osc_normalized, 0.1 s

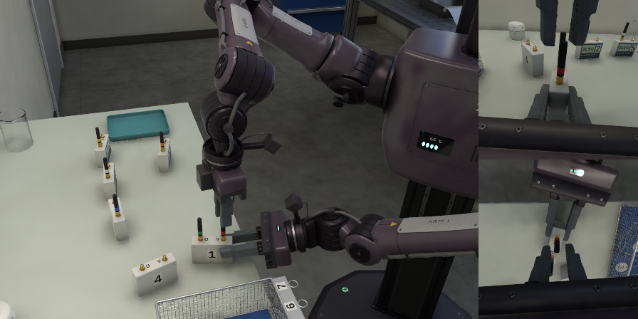R 435 -338 119, 1 -1 -100, 65 76 0, 20. L 431 -334 39, 49 -85 -21, -87 -50 0, 25. Camera 1002 8 692, -73 -40 -56, -49 87 1

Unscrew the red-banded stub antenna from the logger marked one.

[-0.004, -0.003, -0.043, 0.000, 0.000, 0.000, 0.63, 0.001, -0.004, -0.002, 0.000, 0.000, 0.000, 0.99]
